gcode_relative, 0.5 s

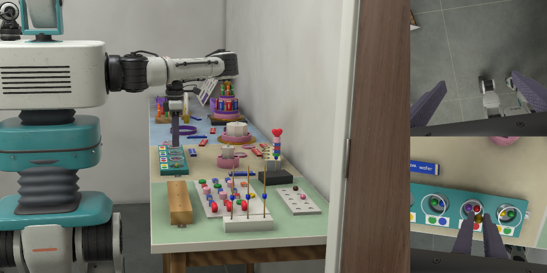R 442 -382 91, 0 0 -100, -100 1 0, 17. L 403 172 313, 0 0 -100, 0 -100 0, 128. Base. Camera -1318 -263 556, 96 -13 -24, -13 -99 0

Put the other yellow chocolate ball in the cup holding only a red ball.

T1 G91 G1 X0.0 Y0.0 Z0.0 A0.0 B0.0 C0.0 S13.8
M100 (base) 111.2 -0.2 -0.5
